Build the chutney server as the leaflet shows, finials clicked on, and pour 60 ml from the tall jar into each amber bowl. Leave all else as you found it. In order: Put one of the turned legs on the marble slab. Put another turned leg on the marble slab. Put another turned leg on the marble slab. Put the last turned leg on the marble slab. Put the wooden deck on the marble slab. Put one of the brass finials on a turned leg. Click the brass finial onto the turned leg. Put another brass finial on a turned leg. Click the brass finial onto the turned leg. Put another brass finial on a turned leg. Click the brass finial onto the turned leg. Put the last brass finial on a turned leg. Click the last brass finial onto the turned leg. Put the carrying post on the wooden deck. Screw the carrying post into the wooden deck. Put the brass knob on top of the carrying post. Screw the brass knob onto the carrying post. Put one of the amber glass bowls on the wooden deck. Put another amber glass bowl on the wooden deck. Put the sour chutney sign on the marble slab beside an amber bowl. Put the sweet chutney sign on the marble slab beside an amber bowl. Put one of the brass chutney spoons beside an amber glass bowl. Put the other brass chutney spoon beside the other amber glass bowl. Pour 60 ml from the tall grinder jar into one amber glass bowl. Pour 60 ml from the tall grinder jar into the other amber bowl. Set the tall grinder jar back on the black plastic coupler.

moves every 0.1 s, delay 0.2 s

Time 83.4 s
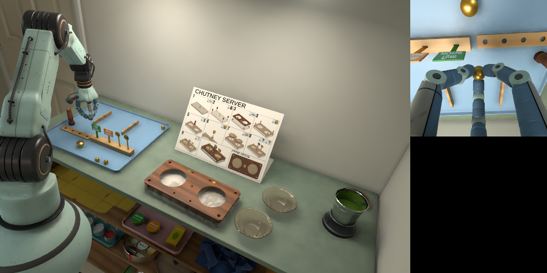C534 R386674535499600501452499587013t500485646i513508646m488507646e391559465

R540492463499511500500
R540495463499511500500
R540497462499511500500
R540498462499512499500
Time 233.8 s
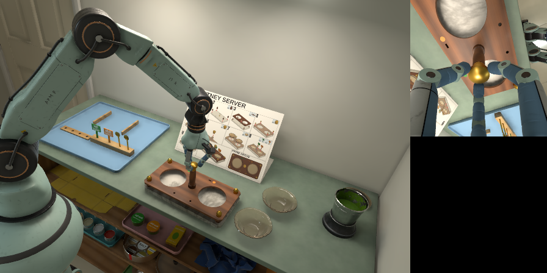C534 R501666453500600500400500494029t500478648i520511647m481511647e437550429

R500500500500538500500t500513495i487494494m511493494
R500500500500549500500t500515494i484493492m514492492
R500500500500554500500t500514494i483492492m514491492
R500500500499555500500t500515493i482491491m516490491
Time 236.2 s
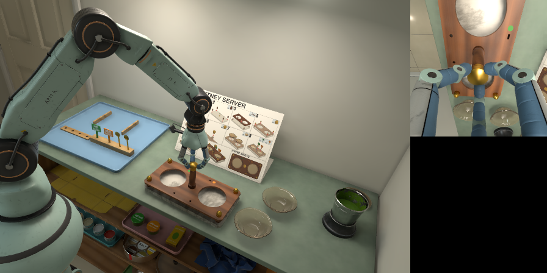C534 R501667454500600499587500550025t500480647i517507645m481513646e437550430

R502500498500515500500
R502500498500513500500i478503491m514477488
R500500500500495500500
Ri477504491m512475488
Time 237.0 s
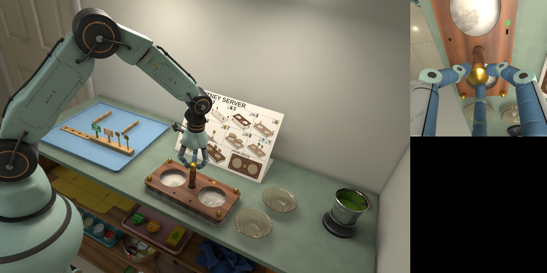C534 R501667454500600499591501540025t500480647i516511646m483514646e437550430

Rt500499500i500499500m501500500
Rt500498500i502501500m498501500
Rt500496500i503502500m496502500
Rt500489500i509506500m490503500
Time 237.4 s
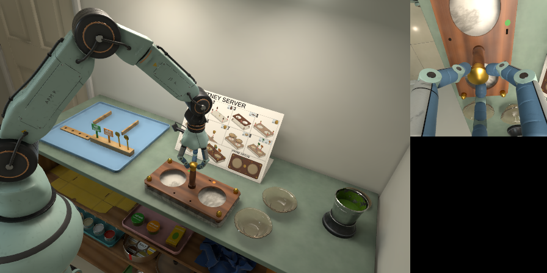C534 R501666454500600499592501540029t500477647i518511646m482516646e437550430

Rt500477500i522513500m477509500
Rt500469499i529516500m471513500
Rt500465499i533518500m466517500
Rt500462499i534519500m466519500
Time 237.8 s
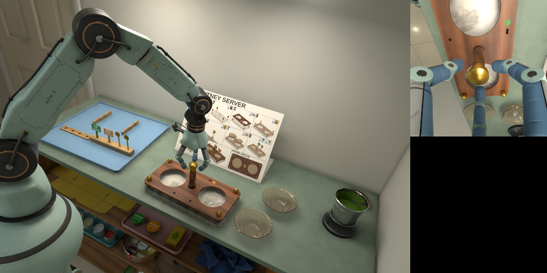C534 R501667453500600499592501540069t500457647i535521647m463522647e437550430

Rt500472500i526515500
hold
Rt500494499m496502499
Rt500498500i501500500
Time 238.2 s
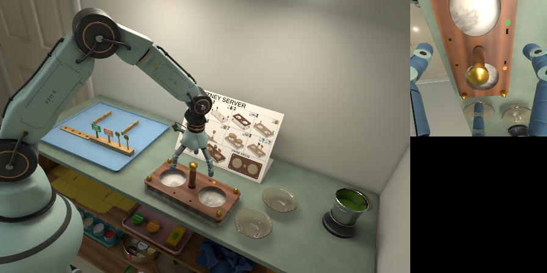C534 R501667454500600499592501540142t500418647i571541647m430541647e437550430

Rt500501500
Rt500501500
hold
hold
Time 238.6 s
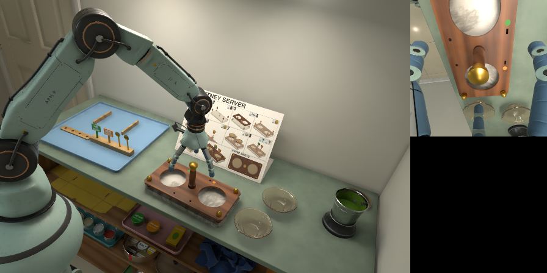C534 R501667454500600499592501540142t500418647i571541647m429541647e437550430

hold
hold
R500499500
R500496500
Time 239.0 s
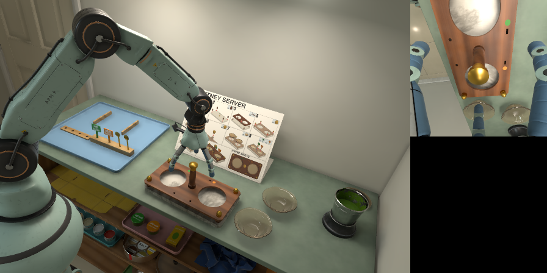C534 R501667454500600499592501540142t500418646i571541647m429541647e437550430

R500490500
R501486500
R503484501
R512486506
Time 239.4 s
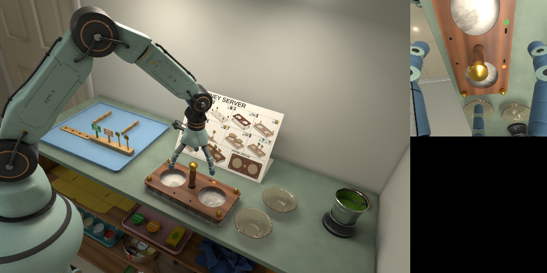C534 R501663454500600499592500540142t500418646i571541647m429541647e436549429

R525490513500499500500
R535499518
R541507521501499500500
R543515522501498500500
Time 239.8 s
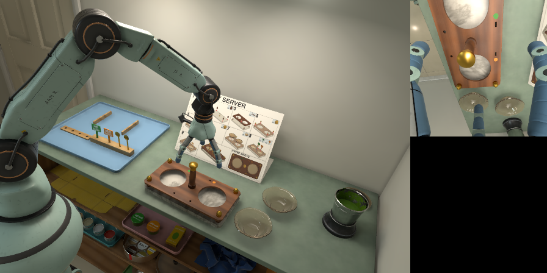C534 R511659458500600499591501541142t500418646i571541647m429541647e441553431

R540522520
R534528517
R527534514501499499500
R518532509
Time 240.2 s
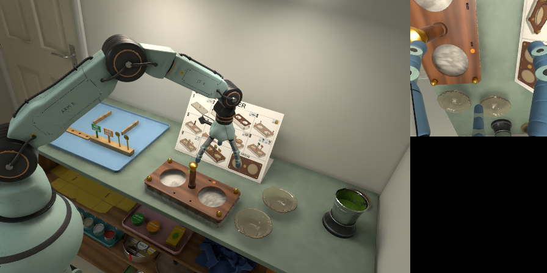C534 R528667466499600499591502542142t500418646i571541647m429541647e454571436

R508524504501499499500
R503514502
hold
R500501500
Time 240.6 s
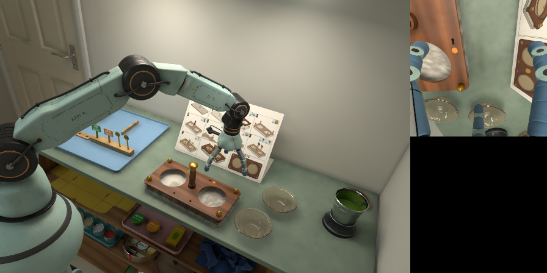C534 R533678469499600500590500543142t500418646i571541647m429541647e459581438

hold
hold
B500499500
B500495500
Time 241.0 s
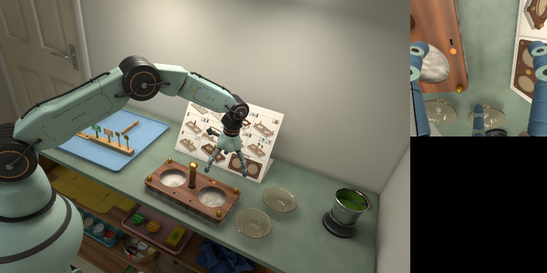C534 R533678469500600500590500543142t500418646i571541647m429541647e459581438

B500490500
B500485500
B500481500
B500476500
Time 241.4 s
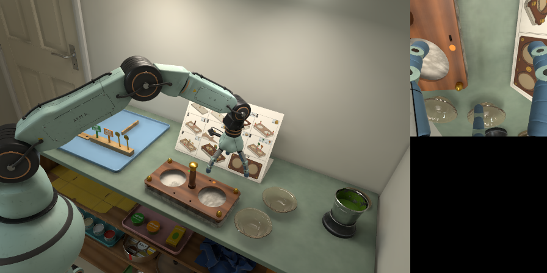C534 R537678466500600500590500543142t500418646i571541647m429541647e463581437

B500472500
B500469500
B500467500
B500465500
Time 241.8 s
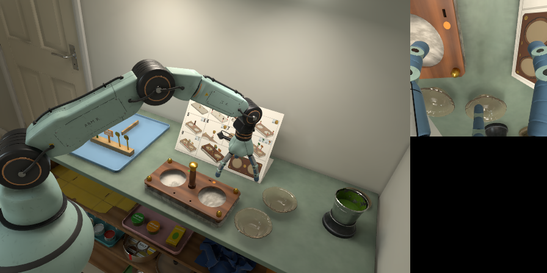C534 R548678460500600500590500543142t500418646i571541647m429541647e473581431

B500464500
B500464500
B500463500
B500464500
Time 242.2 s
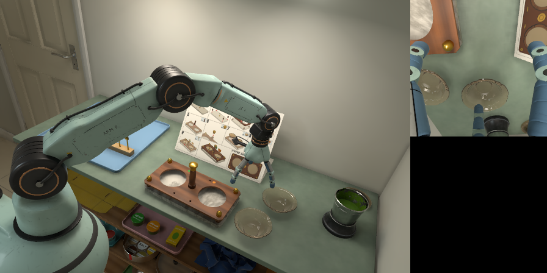C534 R560678454500600500590500543142t500418646i571541647m429541647e487581423

B500466500
B500469500
B500472500
B500475500
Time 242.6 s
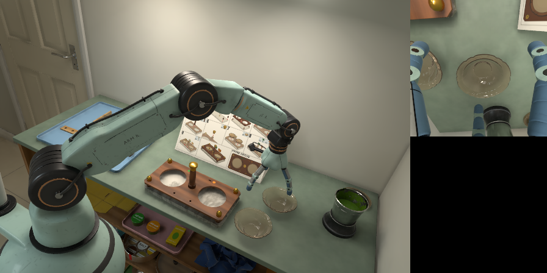C534 R573678447500600500590500543142t500418646i571541647m429541647e500581416

B500479500
B500483500
B500489500
B500494500
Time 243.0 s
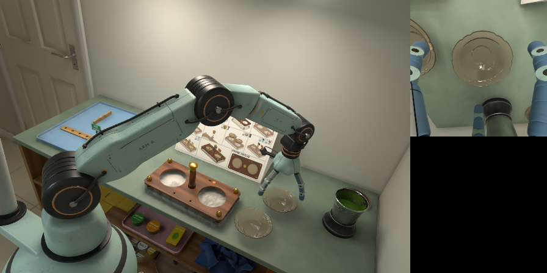C534 R582678442500600500590500543142t500418646i571541647m429541647e508581412

hold
hold
hold
hold
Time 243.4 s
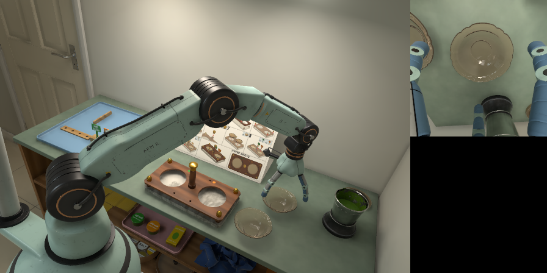C534 R583678441500600500590500543142t500418646i571541647m429541647e509581411

hold
R501506501
R501513502
R501520502500499500500
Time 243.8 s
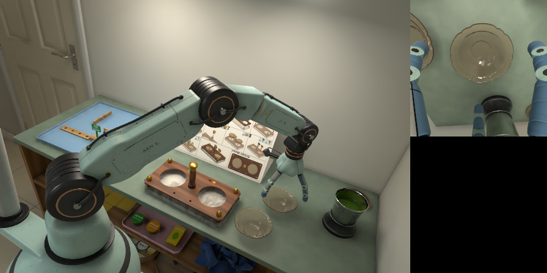C534 R583679441500600500590500543142t500418646i571541647m429541647e510581411

R502524502
R502524502
R501520502
R500517501
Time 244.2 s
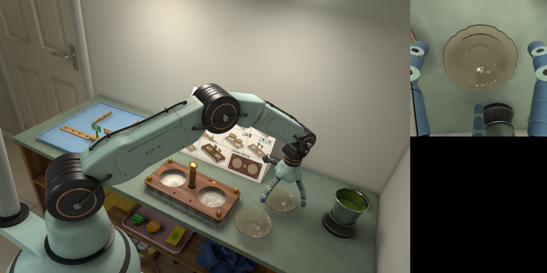C534 R584689442499600500590500544142t500418646i571541647m429541647e512587412

R500513500
R500507500
hold
hold
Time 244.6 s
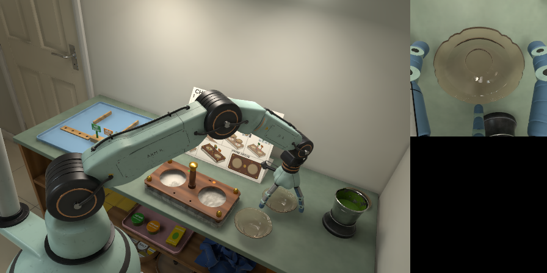C534 R584694443499600500590500544142t500418646i571541647m429541647e513591413

R500500500
Rt500506500i496498500m504497500
hold
Rt500505500m504497500
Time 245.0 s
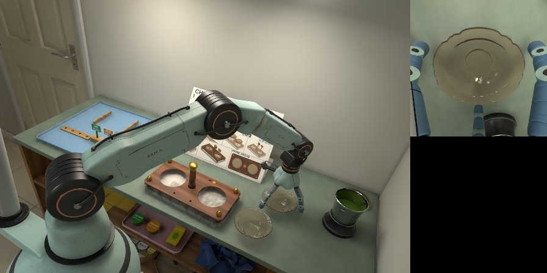C534 R584694443500600500590500544142t500419646i570540647m430540647e513591413

Rt500504500i497498499m504498500
Rt500503500i497498499m504498500
Ri497498500m504498500
Rt500502500i496498500m504498500
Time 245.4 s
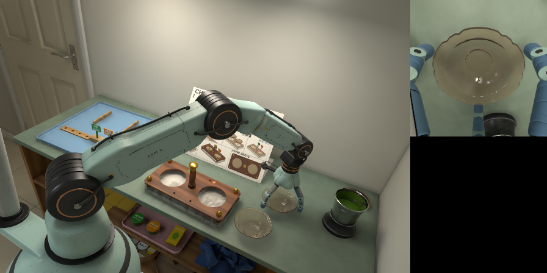C534 R584694443500600500590500544131t500427647i564537647m437536647e513591413

Rt500503500i495497500m504498500
Rt500503500m504498500
Rt500503500i499500500m500500499
Rt500502501i496498501m504498501
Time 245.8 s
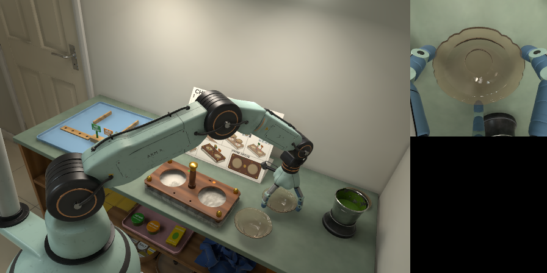C534 R584694443500600500590500544124t500429646i561535646m440535647e513591413

Rt500507502i488493502m511494502
Rt500513502i481488502m519489502
Rt500514502i480488502m520489502
R500499500
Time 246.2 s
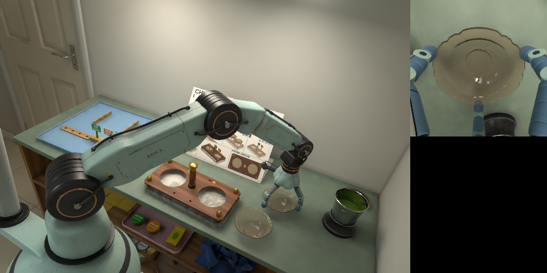C534 R584694443500600500590500544121t500430647i559534647m441534647e513591413

R500494500500499499500i482490502m518489502
R499486500
R492478500500498500500
R484472499500495501500
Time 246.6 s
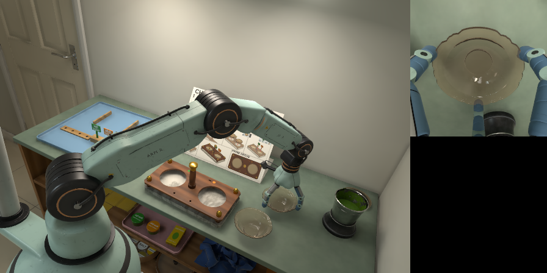C534 R584691443501600500589499545121t500429647i559533647m442533647e512588413

R472471499500492500500
R461474498499490500500
R455479498499488500500
R453483498500488501500
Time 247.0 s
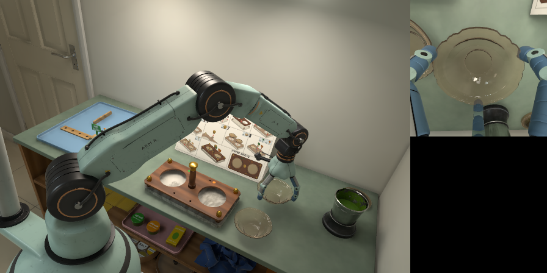C534 R572680442501600500584499554121t500429647i559533647m442533647e504572412

R452487498500488501500
R451490498500488501500
R451494498500488501500
R450496499500488501500
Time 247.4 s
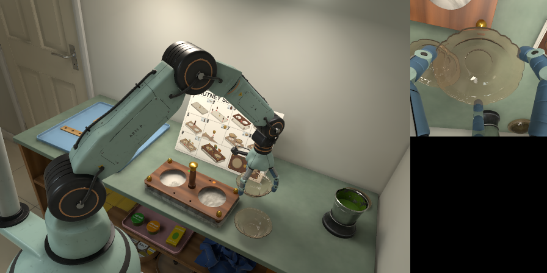C534 R551674442501600500573499569121t500429647i559533647m442533647e491557411

R450500498499488501500
R452505498499489501500
R458513499500491501500
R467518499500492500500
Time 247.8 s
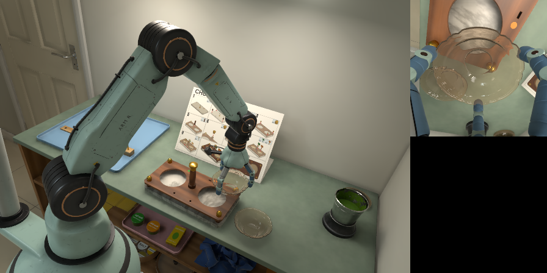C534 R530674442500600500559500581121t500429647i559533647m442533647e480548410

R481520499
R492519500500498501500
R499516500
R501512500
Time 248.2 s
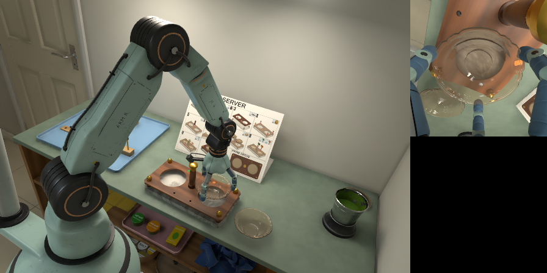C534 R520683442500600500553500585121t500429647i559533647m442533647e479549413

R500507499
hold
hold
hold
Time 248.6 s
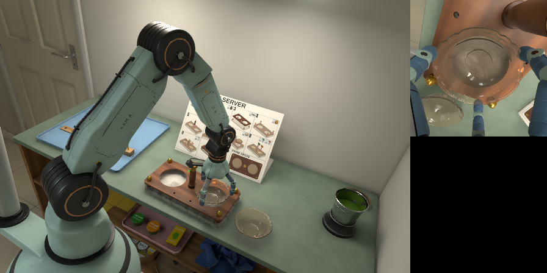C534 R520686442500600500553500585121t500429647i559533647m442533647e481551415

R500501501
R500503501i483489502m517489502
R501505501
R501505501
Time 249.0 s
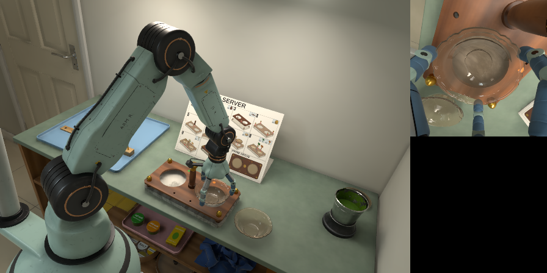C534 R520687442500600500553500585121t500429647i559533647m442533647e481552415

R500505501
R500505501
R500504501
hold
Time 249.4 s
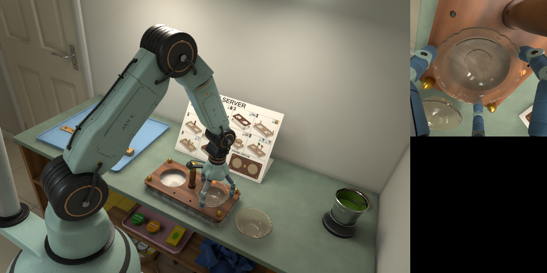C534 R521690442500600500553500585121t500429647i559533647m441533647e482553416

R500499500
hold
R500500500
hold
